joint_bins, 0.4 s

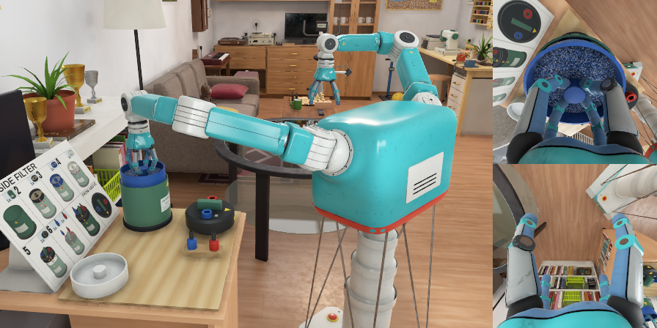R joints 127 66 -96 101 -55 90 147, 428 -208 320, 0 0 -100, 0 100 0, 126, tips 0 -73 123, 72 0 123, 0 72 123, -72 0 123. L joints 100 79 -101 64 -68 85 -48, 524 536 191, 0 0 -100, 64 -77 0, 25, tips 0 18 122, 19 0 122, 0 -20 122, -19 0 123. Torso joints 341. Base. Camera -588 1041 685, 71 -59 -38, -64 -77 0

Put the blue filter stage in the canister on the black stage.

128 128 128 128 128 128 128 255 128 128 128 128 128 128 128 128 128 128 128 128 111 125 123 134 130 104 130 20 128 128 128 128 128 128 128 128 128 128 128 128 128 128 128 128
